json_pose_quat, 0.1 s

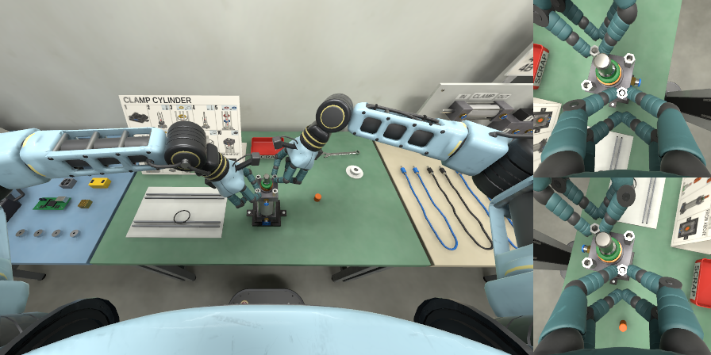R 433 -43 190, -10 44 -89, 98 20 0, 8, tips 18 -11 130, 19 12 130, -19 6 128, -19 -6 128. L 379 42 188, 9 -45 -89, -98 -20 0, 7, tips 19 11 130, 19 -12 130, -19 -5 128, -19 6 128. Base. Head 0 54. Camera 127 0 615, 58 0 -81, 0 -100 0
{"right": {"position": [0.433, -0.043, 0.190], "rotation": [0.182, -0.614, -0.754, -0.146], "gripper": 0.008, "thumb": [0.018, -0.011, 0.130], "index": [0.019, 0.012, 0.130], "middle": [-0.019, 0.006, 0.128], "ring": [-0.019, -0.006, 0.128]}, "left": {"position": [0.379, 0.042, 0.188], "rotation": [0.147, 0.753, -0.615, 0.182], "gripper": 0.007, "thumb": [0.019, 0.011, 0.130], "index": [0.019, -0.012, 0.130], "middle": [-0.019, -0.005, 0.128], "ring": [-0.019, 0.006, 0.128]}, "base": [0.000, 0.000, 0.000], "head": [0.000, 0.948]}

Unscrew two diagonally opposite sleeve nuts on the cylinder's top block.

{"right": {"position": [0.438, -0.041, 0.191], "rotation": [0.201, -0.506, -0.830, -0.120], "gripper": 0.000, "thumb": [0.018, 0.003, 0.123], "index": [0.019, -0.009, 0.119], "middle": [-0.019, -0.010, 0.119], "ring": [-0.019, 0.009, 0.119]}, "left": {"position": [0.374, 0.040, 0.189], "rotation": [0.120, 0.831, -0.505, 0.200], "gripper": 0.000, "thumb": [0.019, -0.004, 0.123], "index": [0.019, 0.011, 0.118], "middle": [-0.019, 0.012, 0.119], "ring": [-0.019, -0.012, 0.119]}}
